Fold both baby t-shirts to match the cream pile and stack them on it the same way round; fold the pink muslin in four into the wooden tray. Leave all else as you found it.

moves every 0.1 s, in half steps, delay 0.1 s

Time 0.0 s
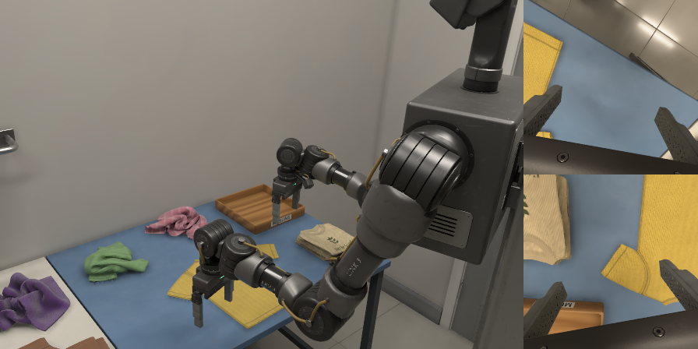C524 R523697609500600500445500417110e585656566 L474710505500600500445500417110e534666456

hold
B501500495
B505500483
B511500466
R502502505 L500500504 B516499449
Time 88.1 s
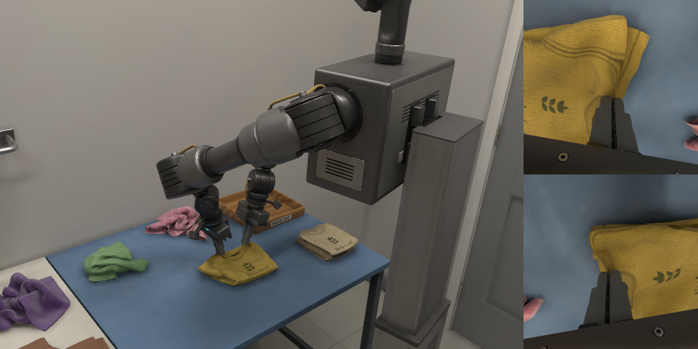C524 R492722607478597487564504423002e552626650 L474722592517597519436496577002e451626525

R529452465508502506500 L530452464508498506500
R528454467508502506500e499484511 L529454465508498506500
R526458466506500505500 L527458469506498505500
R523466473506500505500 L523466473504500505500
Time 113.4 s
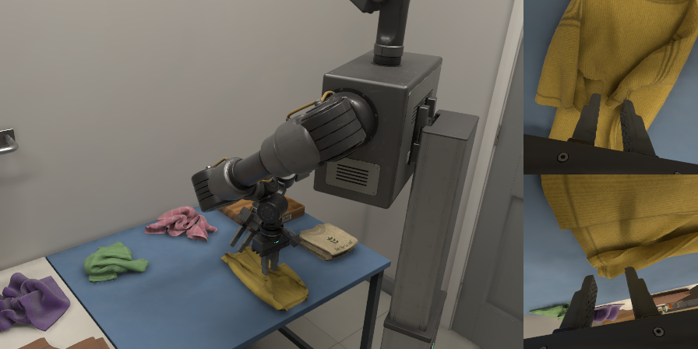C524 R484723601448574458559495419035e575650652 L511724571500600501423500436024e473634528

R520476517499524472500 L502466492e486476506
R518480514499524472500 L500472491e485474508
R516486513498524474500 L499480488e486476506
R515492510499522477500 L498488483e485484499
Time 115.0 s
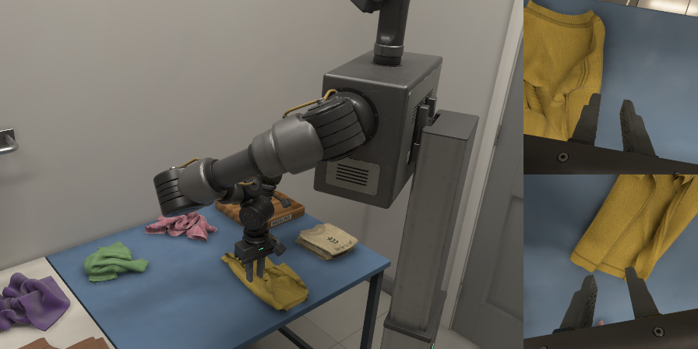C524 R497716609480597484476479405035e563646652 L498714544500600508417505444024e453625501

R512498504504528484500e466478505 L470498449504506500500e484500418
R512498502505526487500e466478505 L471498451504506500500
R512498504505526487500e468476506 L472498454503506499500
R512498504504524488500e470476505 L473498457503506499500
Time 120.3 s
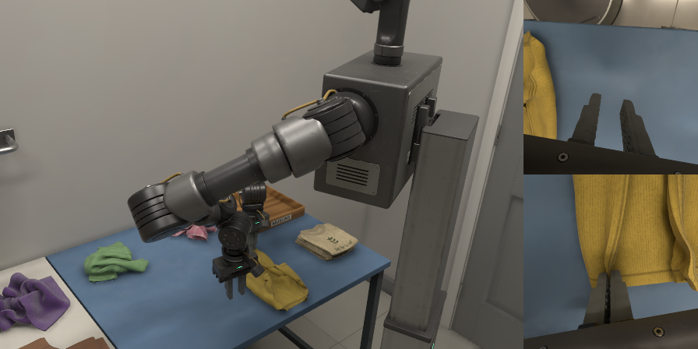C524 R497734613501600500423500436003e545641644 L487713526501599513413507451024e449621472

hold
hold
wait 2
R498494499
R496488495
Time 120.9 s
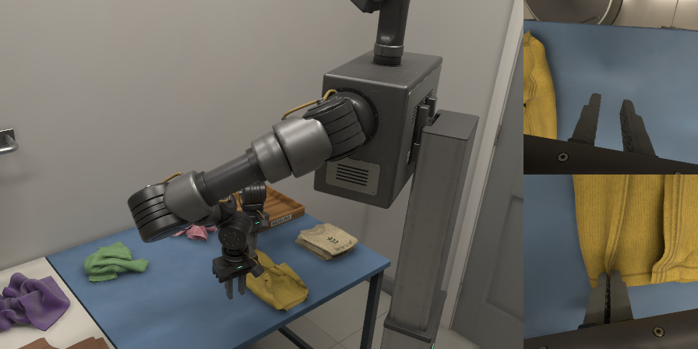C524 R497734613501600500423500436003e545641644 L487713526501599513413507451024e449621472

R494480495
R492478494502500501500
R491482495
R490488493
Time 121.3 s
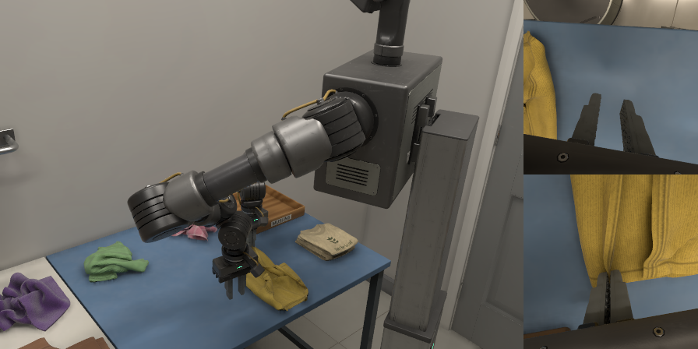C524 R495730612500600500423500436003e543640644 L487713526501599513413507451024e449621472

R490494493501500498500
R489498490505500496500
R486504488507500490500
R484508487511500488500
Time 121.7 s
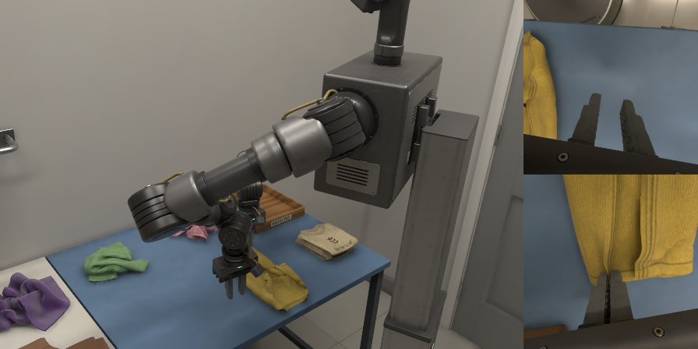C524 R493729610503600503423504436003e539639639 L487713526501599513413507451024e449621472

R484508487513500484500
R486508488515500485500
R488506489512500486500
R493504492510500489500
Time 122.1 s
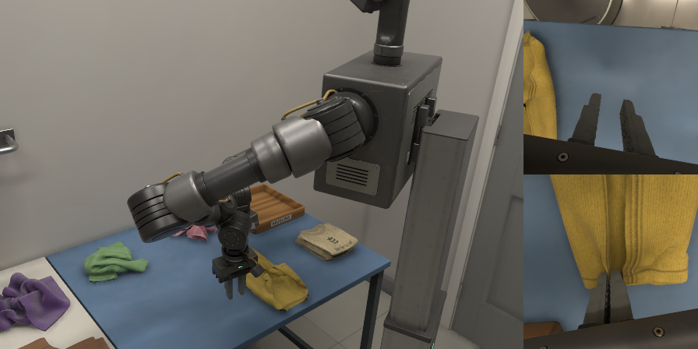C524 R490731608513598511424517437003e529637627 L486713526501599513413507451024e449621472

hold
hold
hold
R500500500500500500516
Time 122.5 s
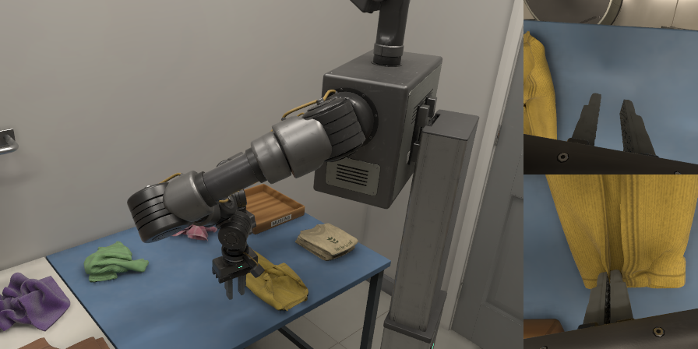C524 R490731607516598513424521438003e527636623 L487713526501599513413507451024e449621472

R498500499
R496500498
R495498497
R496494495498498499500
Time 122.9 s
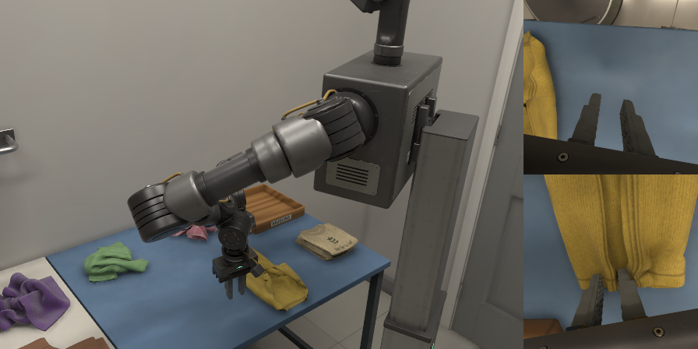C524 R489731607516598514424521438019e526636622 L486713526501599513413507451024e449621472

R494488495497496501500
R495482493497492501500
R496480491497490501500
R497480489495488502500
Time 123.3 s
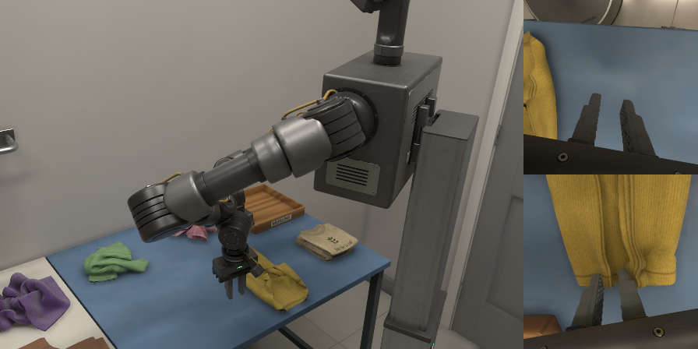C524 R488728606515598512428519434019e525635623 L487713526501599513413507451024e449621472

R498484490495488502500
R505488491495486502500
R514492489494486503514
R526494484493486505500e523508534
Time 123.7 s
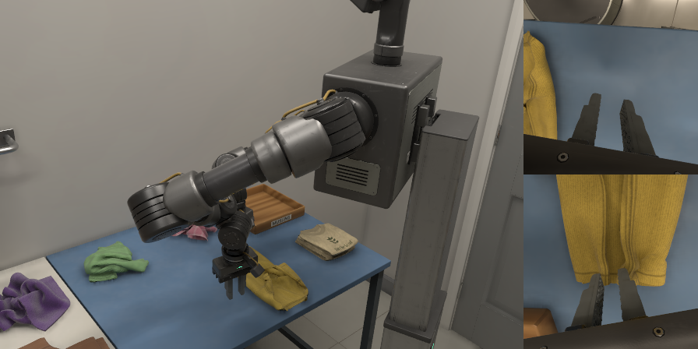C524 R489726604512599510434515427024e527635627 L486713526501599513413507451024e449621472

R536494478493486505500e523504539
R546494472492486507500e521496542
R552496468492484507500e520492544
R558496467492484507500e522494541
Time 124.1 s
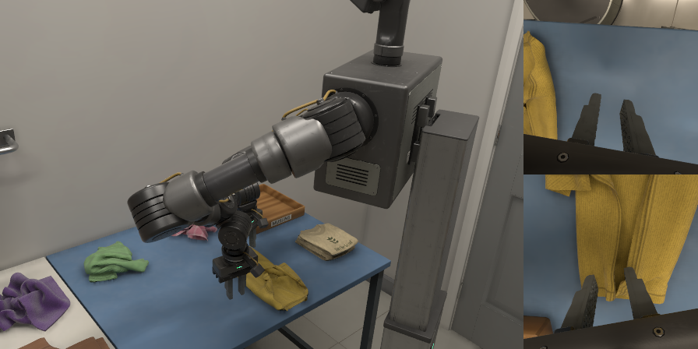C524 R497724598506600506441508420033e532635635 L486713526501599513413507451024e449621472

R559496465492484507500e527504534
R559496465491484509500e533512528
R558498467492486507500
R554498469492486507500
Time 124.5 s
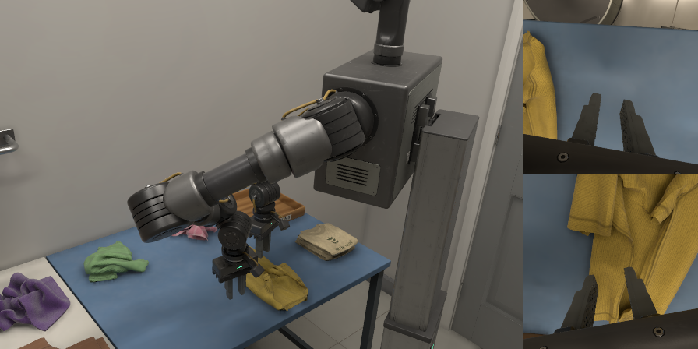C524 R509724591500600501450501413033e538637641 L487713526501599513413507451024e449621472

R546498472495488506500
R539498477495490506500
R530500482495492504500
R516500490
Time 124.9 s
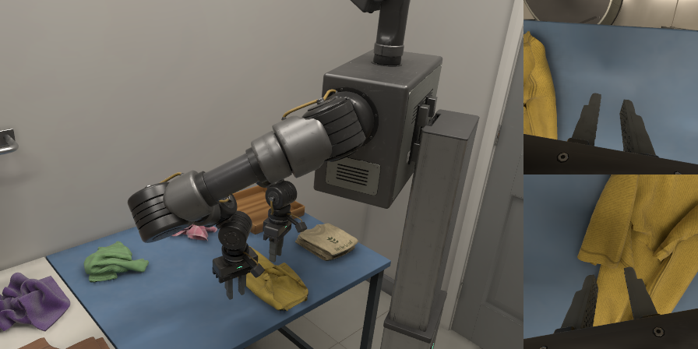C524 R517723587496600497457495410033e543640644 L487713526501599513413507451024e449621472

hold
hold
hold
R499506497
R501512494500498500500
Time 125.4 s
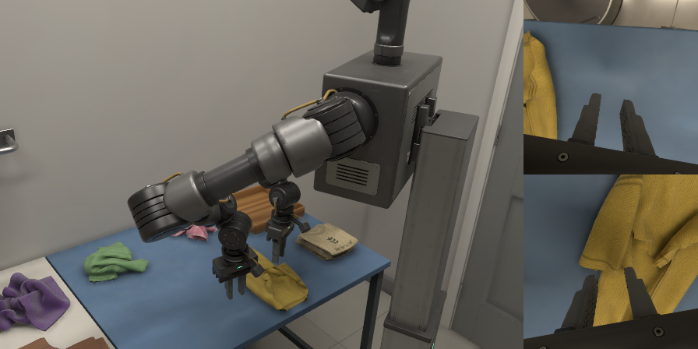C524 R518723586496600496457495410033e544640643 L486713526501599513413507451024e449621472

R501516489500496500500
R499518488
R499522488500496500500
R500522487
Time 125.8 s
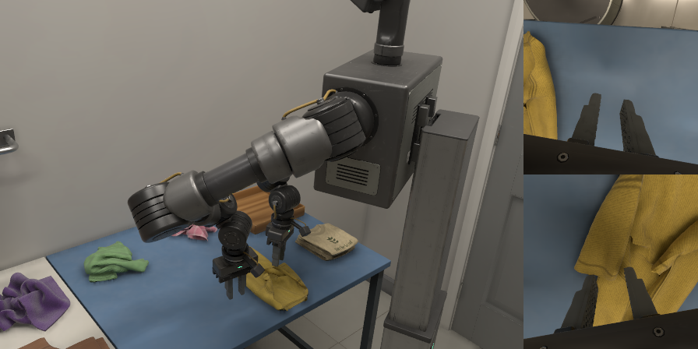C524 R518727584496600496459495409033e544642641 L487713526501599513413507451024e449621472

R502520488502496501500
R501518489502496501500
R499514493
R498510495
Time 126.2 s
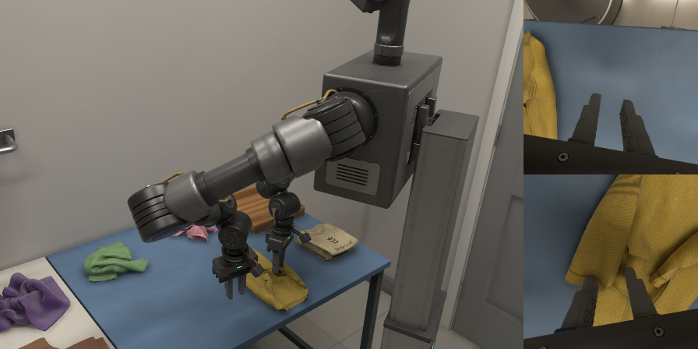C524 R518731582496600497462496408033e544644638 L487713526501599513413507451024e449621472

hold
R502502501500500500493
hold
R502498501500500500490
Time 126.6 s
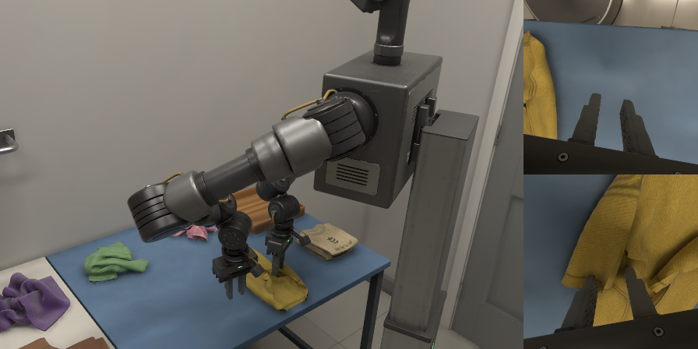C524 R518732582496600497462496408026e544645638 L487713526501599513413507451024e449621472

R502498501
R501500503500500500494
R502500505
R502500505500500500495
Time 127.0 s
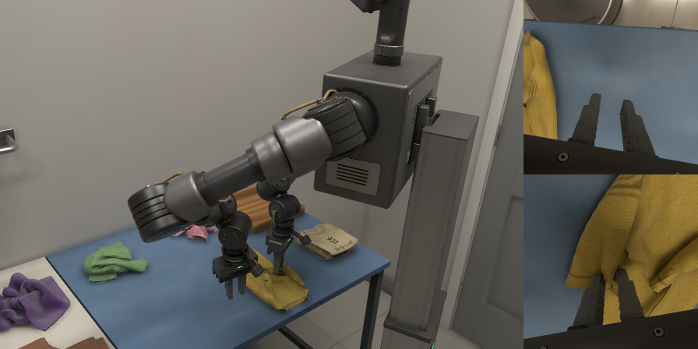C524 R518732582496600497462496408016e544644639 L487713526501599513413507451024e449621472

hold
R503500504500500500497
R503500504
R503500504500500500503
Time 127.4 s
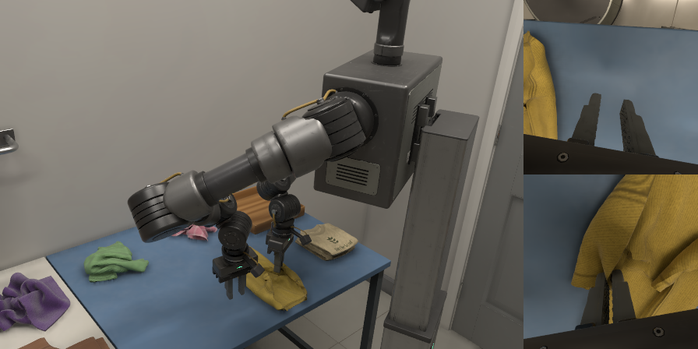C524 R518732583496600497462496408006e545644639 L487713526501599513413507451024e449621472

R501500503
hold
hold
R500500500500500500495
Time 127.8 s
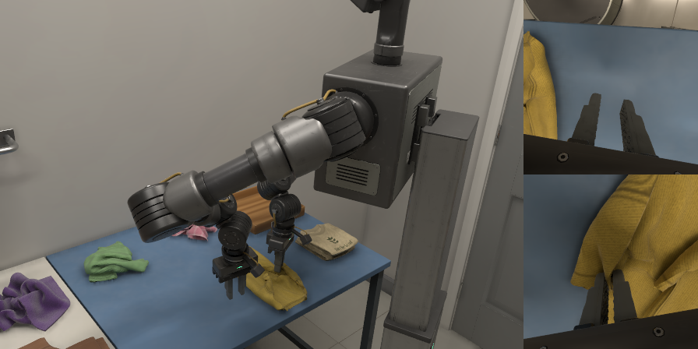C524 R518732583496600497462496408008e545644640 L487713526501599513413507451024e449621472

hold
hold
hold
R501500503
hold
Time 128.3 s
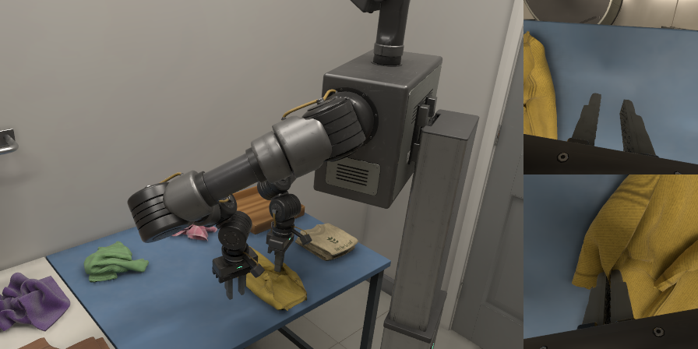C524 R518732583496600497462496408003e545644640 L487713526501599513413507451024e449621472

R500500500
hold
hold
hold
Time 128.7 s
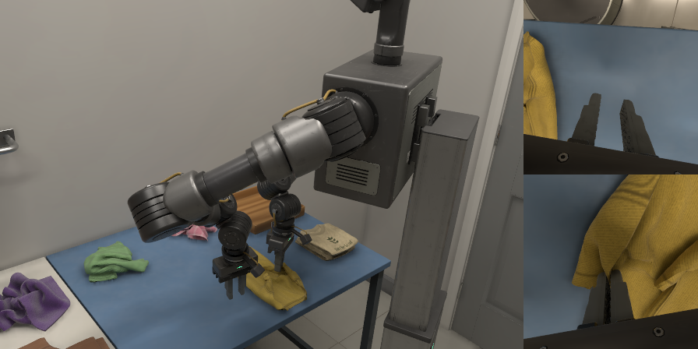C524 R518732583496600497462496408003e545644640 L487713526501599513413507451024e449621472

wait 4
R499492497501496498500
R498482495502492496500e475486492
R497474492503490495500
R498470490505490496500
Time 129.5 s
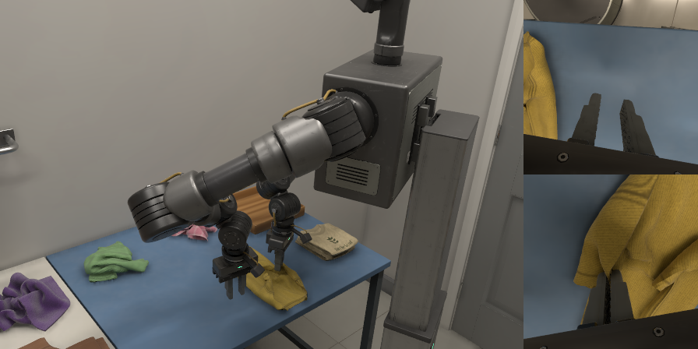C524 R518730583497600498465497406003e542642639 L487713526501599513413507451024e449621472

R498472486505488496500
R497474485504486497500e462478483
R496480482502482496500e457470482
R494482481501480498500e456464484
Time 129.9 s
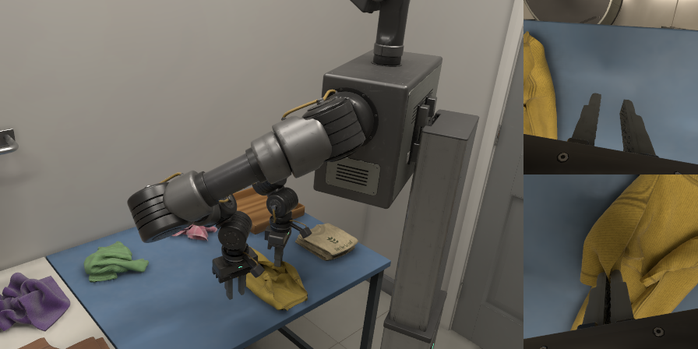C524 R518724580500600500473500404003e535638635 L487713526501599513413507451024e449621472

R491486473500476500500e457466478
R491486469500474500500e462474474
R491488466500472500500e469484468
R489488465498472499500e467480467
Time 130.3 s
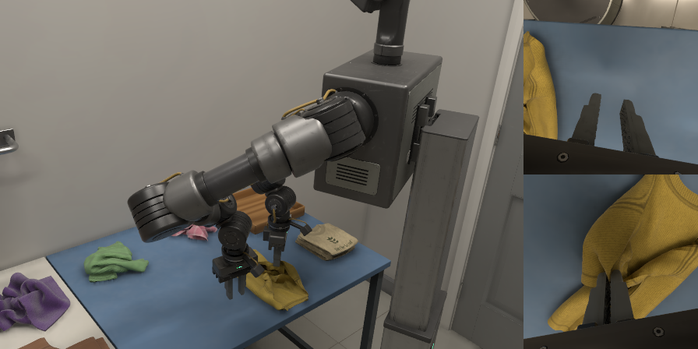C524 R516721574500600500490500401003e527633630 L486713526501599513413507451024e449621472

R489492465500474500500e464474466
R489496469500476500500e468478466
R491500469500478500500
R493504470500478500500
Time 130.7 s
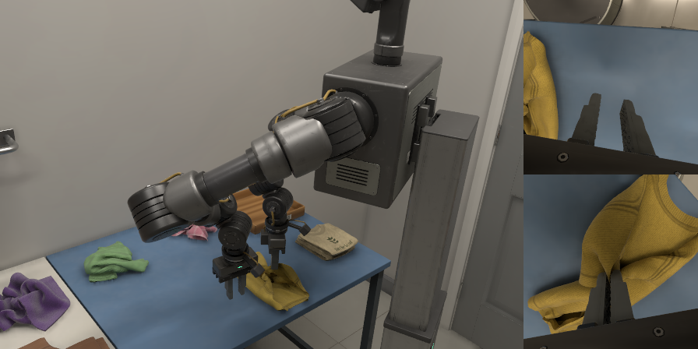C524 R514720568500600500508500400003e521629623 L486713526501599513413507451024e449622472

R494510468500478500500
R493516470500478500500
R491520469500480500500
R493520470500482500500
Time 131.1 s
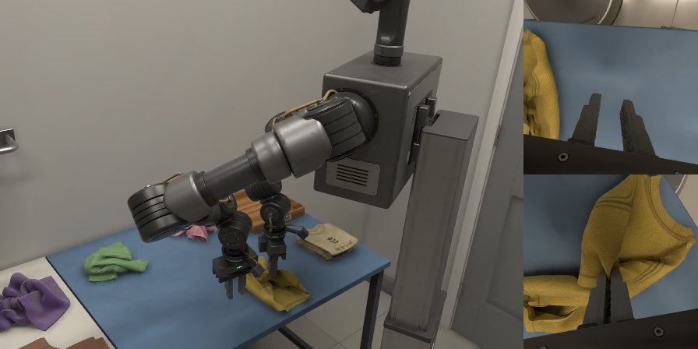C524 R512722561500600500522500403003e519630616 L487713526501599513413507451024e449621472

R494522472500482500500
R495520475500484500500e507516474
R497516480500488500500e506514480
R499512484499490502500
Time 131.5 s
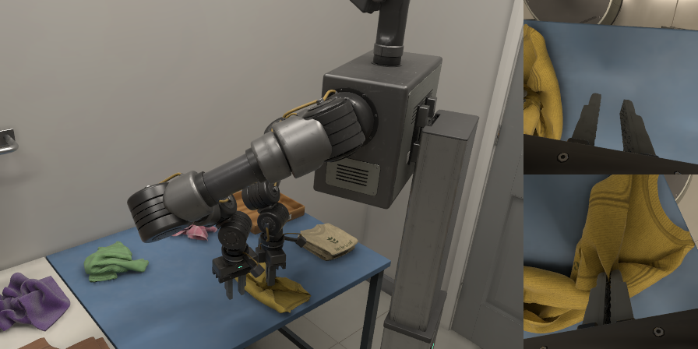C524 R511727556501600500533500406003e520633610 L486713526501599513413507451024e449621472

R498506490
hold
hold
hold
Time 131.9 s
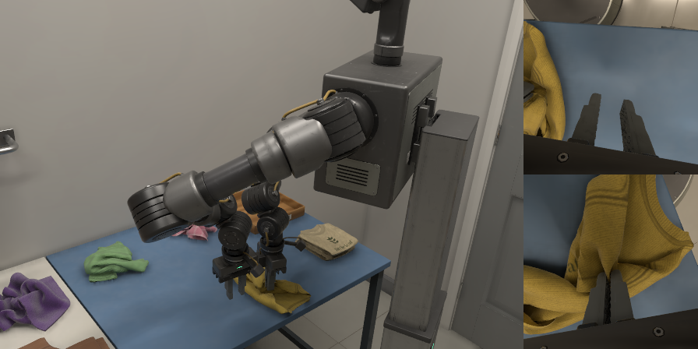C524 R511728554500600500537500407003e520633609 L486713526501599513413507451024e449621472

hold
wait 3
R504492509500502500500
R507484517500506500500
R510476525500510500500
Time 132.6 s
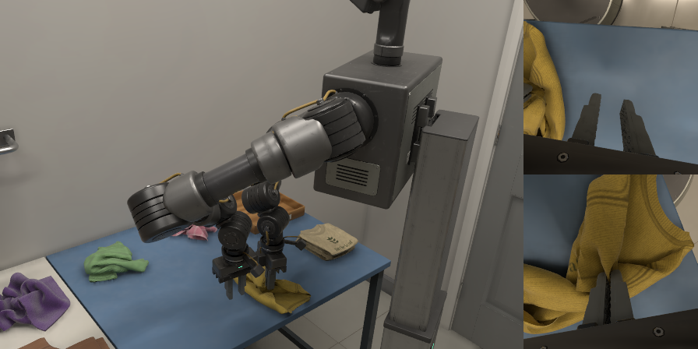C524 R511726556500600500535500406003e520633611 L486713526501599513413507451024e449621472

R510472528499512497500
R512470533499514497500
R512472533500514500500
R513478536502514501500e496476534
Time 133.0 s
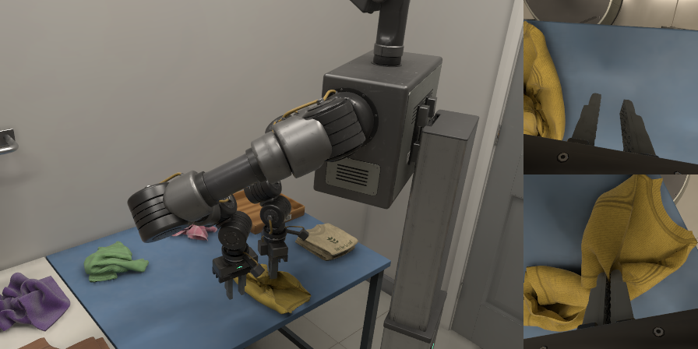C524 R513721562500600500526500403003e520631619 L487713526501599513413507451024e449621472

R516484535500514500500e491470531
R517492536501512498500e499478533
R518500534499512497500e511496535
R518504539500514500500e518502539
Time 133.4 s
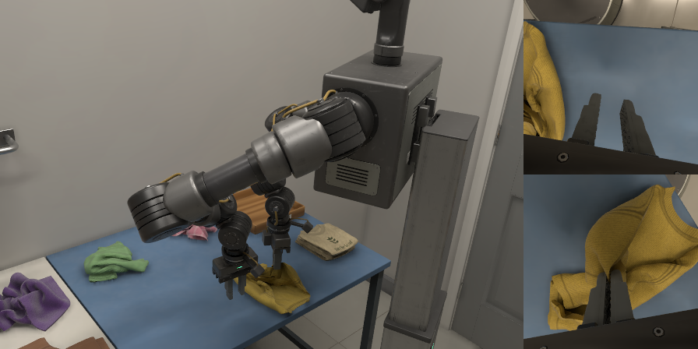C524 R517719569501600500517500401003e521627626 L486713526501599513413507451024e449621472

R520506540500516500500
R524508541500516500500
R522510541500514500500
R522512541500514500500
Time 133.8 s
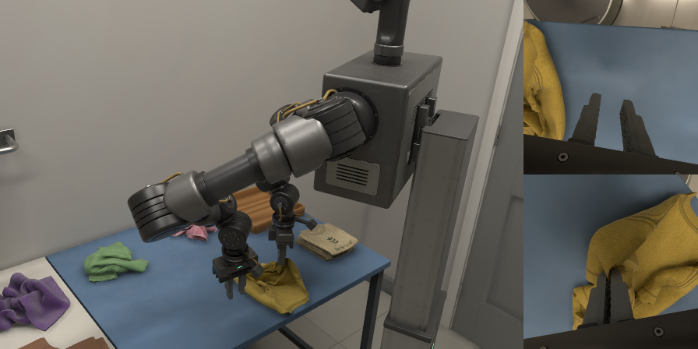C524 R521720577501600500507500400003e525628634 L487713526501599513413507451024e449621472

R523512539500514500500
R522512536500514500500e535514536
R519512532500512500500
R518516530499512502500
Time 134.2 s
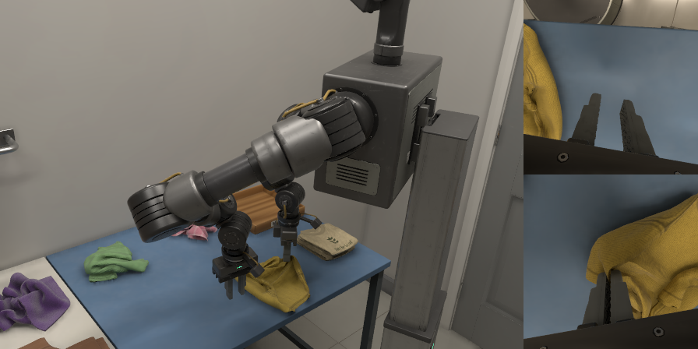C524 R525723585501600500497500400003e532630641 L486713526501599513413507451024e449621472

R517520529497514505500
R519524528495514506500
R518526527491514509500
R517526524490512511500
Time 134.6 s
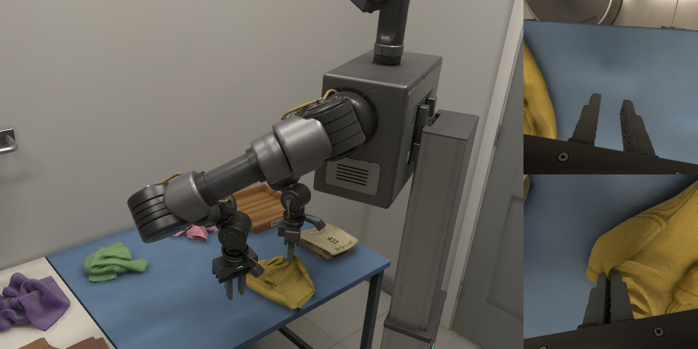C524 R528727590497600497488496401003e541633649 L486713526501599513413507451024e449621472

R515526523490510511500
R513520518492506507500
R509514514495504506531
R505506507
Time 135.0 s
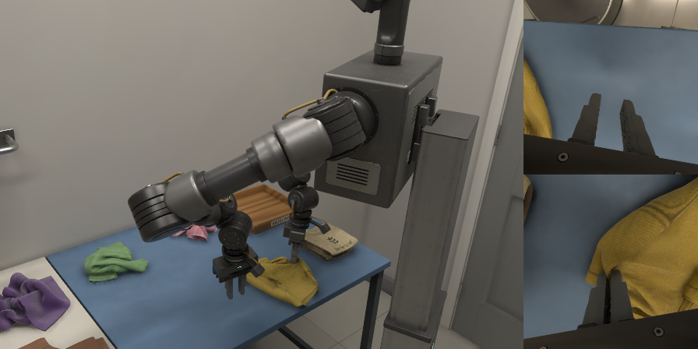C524 R531731594491599491483490402003e552635656 L487713526501599513413507451024e449621472

R506502505499502502500
hold
R505498503
R506494505500498500500
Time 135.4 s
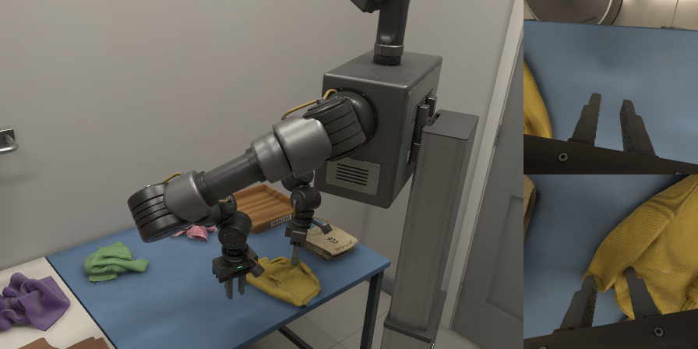C524 R532732595490599491483489402034e553635657 L487713526501599513413507451024e449621472

R508490506500496500500
R509480509499494502500
R512472511499490502500e505480521
R514466512500488504500e503474524
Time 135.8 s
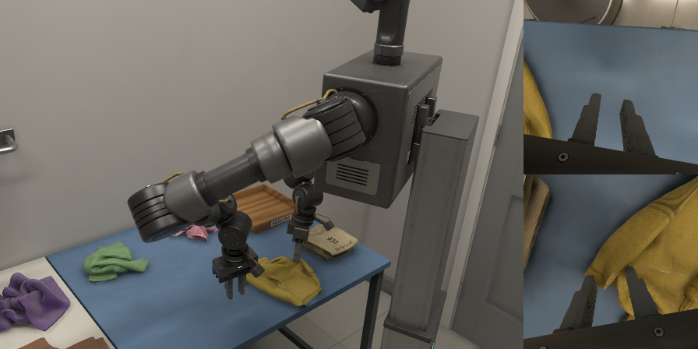C524 R534728596489599490487489401034e555632660 L487713526501599513413507451024e449621472

R516464513500486504500
R516464513501486503500
R512466511501488503500
R509472509499490502500
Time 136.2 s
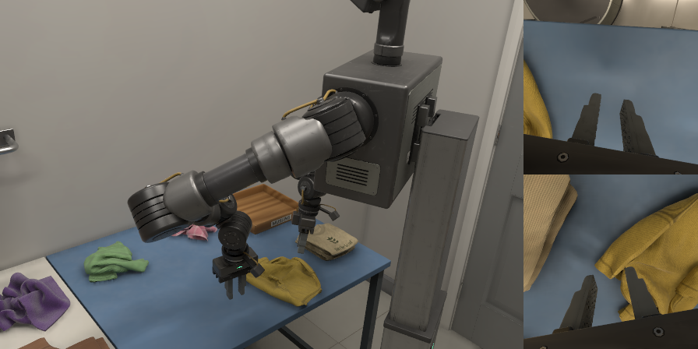C524 R537721599488599489496489401034e556627665 L487713526501599513413507451024e449621472

R508478506499492502500
R504488505
hold
R500500500
